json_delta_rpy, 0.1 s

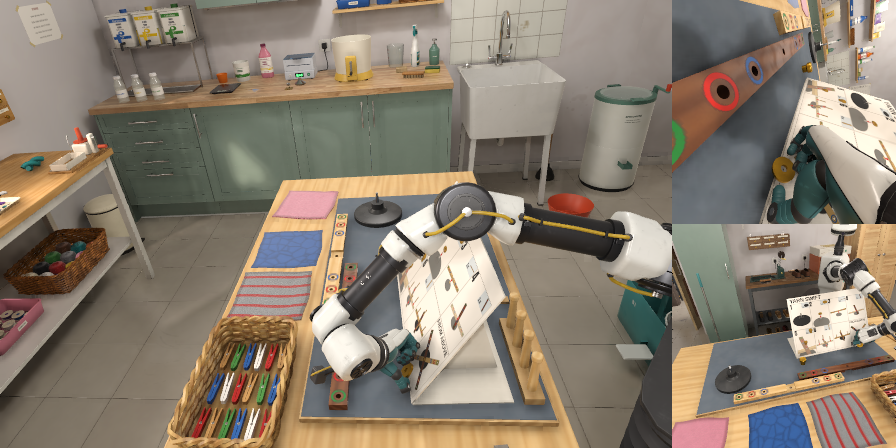R 286 -517 25, -35 46 -82, -80 -61 0, 29, tips 16 17 107, 16 77 107, 6 44 74, -10 40 66, -21 39 60. Base. Camera 793 -138 770, -58 -63 -51, -69 72 -10

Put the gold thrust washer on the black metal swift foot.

{"arm": {"grip": 0.31}}
